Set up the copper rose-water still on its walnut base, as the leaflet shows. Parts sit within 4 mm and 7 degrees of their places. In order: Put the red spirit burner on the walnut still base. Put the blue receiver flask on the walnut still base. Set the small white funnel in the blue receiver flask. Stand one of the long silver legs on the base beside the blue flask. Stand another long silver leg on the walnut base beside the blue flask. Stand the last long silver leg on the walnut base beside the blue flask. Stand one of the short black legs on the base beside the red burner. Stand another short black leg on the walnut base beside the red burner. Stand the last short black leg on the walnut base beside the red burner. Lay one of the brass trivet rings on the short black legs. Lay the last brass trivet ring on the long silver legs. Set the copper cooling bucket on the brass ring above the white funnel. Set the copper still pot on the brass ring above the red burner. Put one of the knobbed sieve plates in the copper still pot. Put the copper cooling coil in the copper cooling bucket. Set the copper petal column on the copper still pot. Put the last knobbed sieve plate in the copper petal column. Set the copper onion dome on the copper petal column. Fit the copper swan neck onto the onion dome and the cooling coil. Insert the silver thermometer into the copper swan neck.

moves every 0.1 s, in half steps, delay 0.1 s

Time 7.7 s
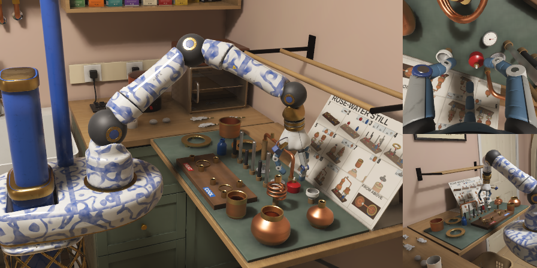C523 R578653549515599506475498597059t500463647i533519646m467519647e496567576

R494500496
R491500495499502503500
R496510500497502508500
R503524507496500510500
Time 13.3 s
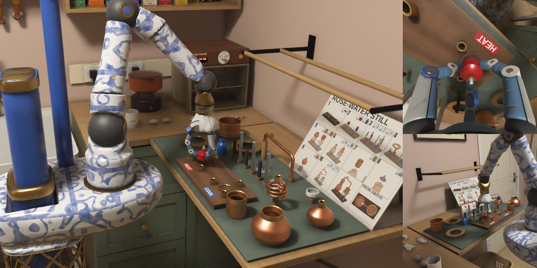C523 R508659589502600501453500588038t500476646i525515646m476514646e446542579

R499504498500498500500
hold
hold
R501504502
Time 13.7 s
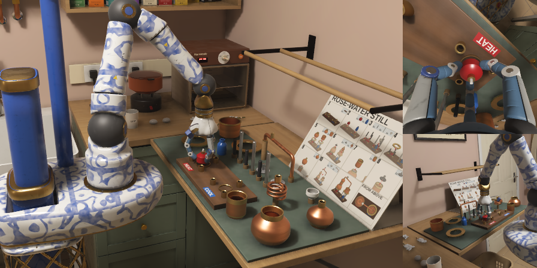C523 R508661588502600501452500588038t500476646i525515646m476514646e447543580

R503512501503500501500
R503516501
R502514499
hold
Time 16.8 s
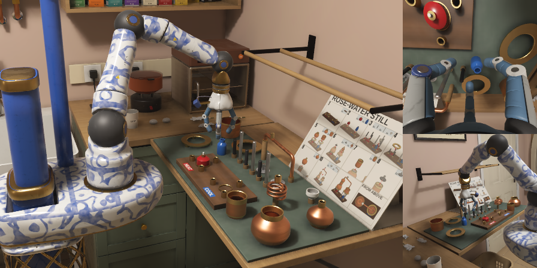C523 R522648615500600500513500599059t500463647i533519647m467518646e447555601

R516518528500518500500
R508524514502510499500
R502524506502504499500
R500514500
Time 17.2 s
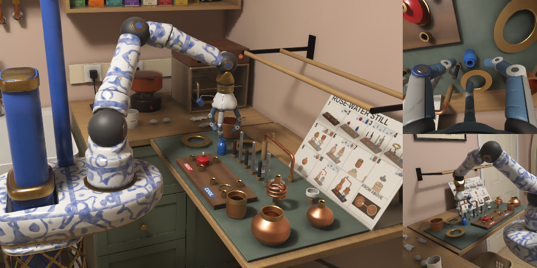C523 R526651622500600499527500596059t500463647i533519647m467518646e450561607

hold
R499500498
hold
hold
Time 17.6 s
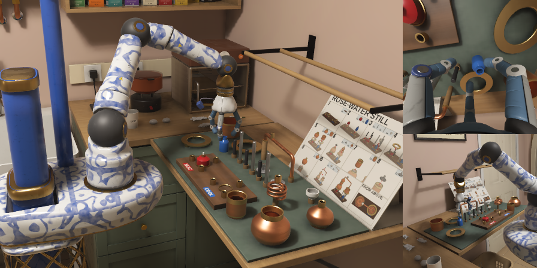C523 R526653622500600500527500596059t500463647i533519647m467518646e451561607

R501494502500504500500
R501490504500510500500
R502492506500518500500
R503494507500524500500e496512512
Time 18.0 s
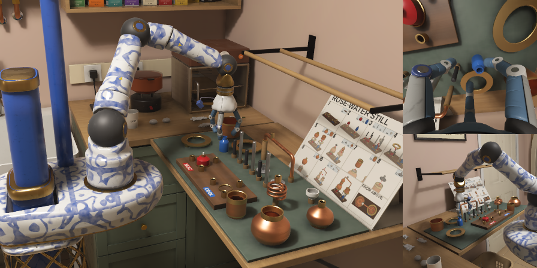C523 R526652622500600500530500595059t500463647i533519647m467518646e450561607

R504496509500532500500e495516515
R502496510500536500500e497516514
R504496509500538500500e497514514
R504496509500538500500e499514513
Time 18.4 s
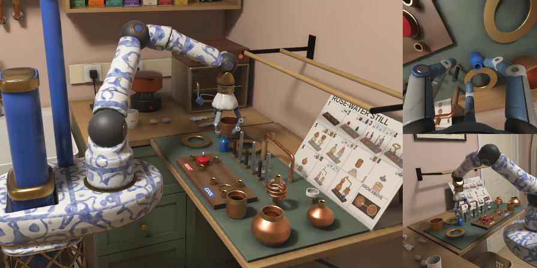C523 R527651624501600500551500586059t500463647i533519647m467518646e450564610

R504500511500538500500e499514513
R504500511500538500500e501516513
R504500509501536502500e501514513
R504500509500534500500e500514511
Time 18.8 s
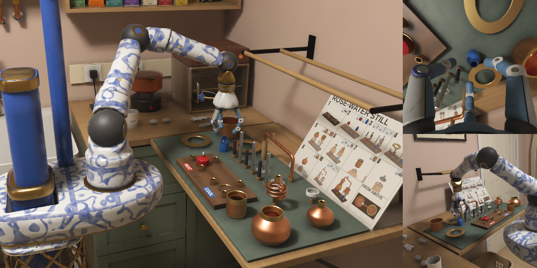C523 R528651626501600499573500568059t500463647i533519647m467518646e449567613

R503500507500528500500e499512509
R500504506500520500500
R501512504500512500500
R501518502500506500500
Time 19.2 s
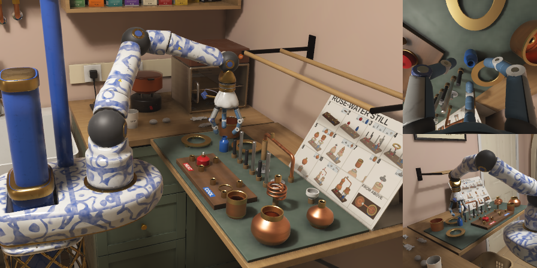C523 R528651628500600499586500552059t500463647i533519647m467518646e449570615

hold
hold
R499500498
hold
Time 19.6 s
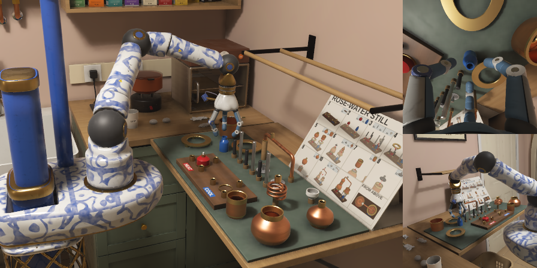C523 R528654628500600499587500549059t500463647i533519647m467518646e450571616

R500502500t500503500i498499500m502499500
R500512500t500505500i496498500m504498500
R500524500t500505500m504498500
R500540500t500505500i496497500m504498500
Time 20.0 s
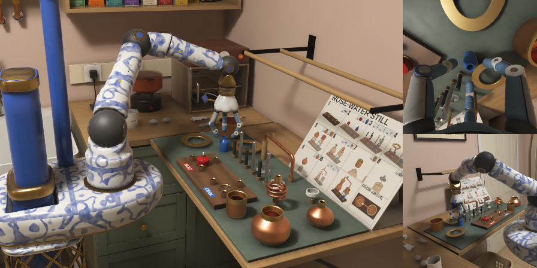C523 R528656628500600499587500549053t500466647i530518646m470517646e450571616

R500548500t500505500i496497500m504498500
R500540500501502497500t500505500i496498500m504498500e501518513
R498526501t500505500i496498500m504498500e498516512
R498512501500500500500t500505500i496498500m504498500
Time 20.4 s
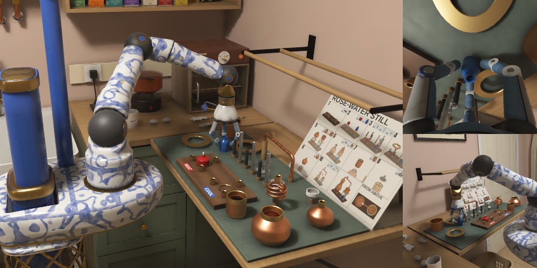C523 R528664628501600500587499549042t500472647i526515646m474515646e451575618

Rt500505500i496498500m504498500
Rt500505500i496498500m504498500
Rt500505500i496498500m504498500
Rt500502499i497498499m503498499
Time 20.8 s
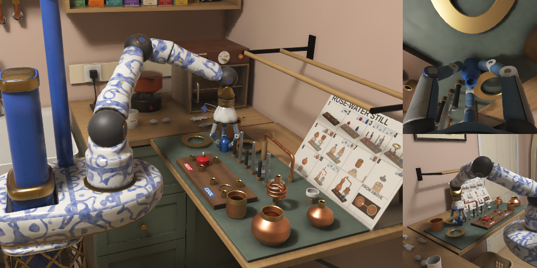C523 R528665628501600499587500549034t500477647i522513647m477513647e451576619

Rt500507497i491494496m510494496
R500498500t500511494i485490492m516491492
R500484500t500513494i484490492m517490492
R499466496m516491492
R486448482
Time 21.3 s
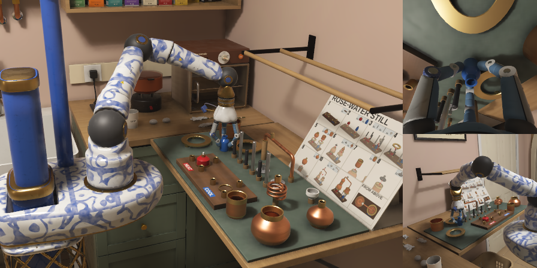C523 R528664628501600499587500549031t500479646i521512646m479512646e451575618

R476438462t500511495
R471444432e468450468
R473460410e473452464
R482476395e487456462
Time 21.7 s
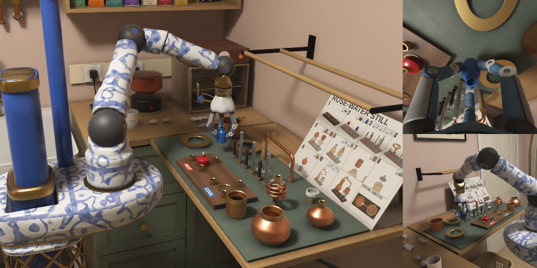C523 R524653620501600500587499549031t500479646i522512646m479512646e445566613

R492488389501500502500e502464462
R500496386e516470465
R504502386e523474467
R506502386e530478467
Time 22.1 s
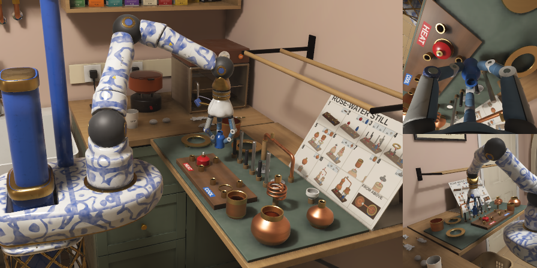C523 R521649598500600501587499549031t500479646i522512646m479512646e445558604

R506504386e533480465
R504502386e535480464
R504502386e539482463
R505504388i484492492e543486461
